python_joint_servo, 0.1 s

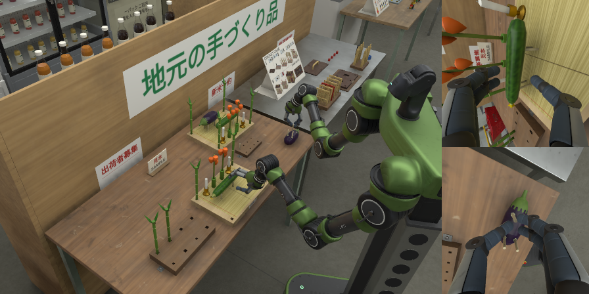R joints 70 28 88 28 -98 115, 304 -748 107, -14 -11 -98, -99 -1 14, 6, tips 0 -12 145, 12 11 147, -12 11 146. L joints -47 23 90 -7 -99 19, 563 -213 117, 75 -34 -57, -50 26 -82, 51, tips 0 34 145, 12 -33 146, -12 -33 147. Torso joints 593. Base. Camera 466 1050 1372, 10 -76 -64, -99 -16 3
right.servo_j([1.220, 0.488, 1.541, 0.496, -1.716, 2.015])
right.gripper.move(0.006)
right.move_thumb(0.000, -0.012, 0.145)
right.move_index(0.012, 0.011, 0.147)
right.move_middle(-0.012, 0.011, 0.146)
left.servo_j([-0.817, 0.400, 1.569, -0.118, -1.720, 0.336])
left.gripper.move(0.051)
left.move_thumb(0.000, 0.034, 0.145)
left.move_index(0.012, -0.033, 0.146)
left.move_middle(-0.012, -0.033, 0.147)
torso.move(0.593)
base.move(0.000, 0.000, 0.000)

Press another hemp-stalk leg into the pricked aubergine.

right.servo_j([1.219, 0.493, 1.547, 0.497, -1.726, 2.021])
right.gripper.move(0.001)
right.move_thumb(0.000, -0.007, 0.145)
right.move_index(0.012, 0.005, 0.146)
right.move_middle(-0.012, 0.006, 0.146)
left.gripper.move(0.052)
left.move_thumb(0.000, 0.035, 0.145)
left.move_middle(-0.012, -0.034, 0.147)
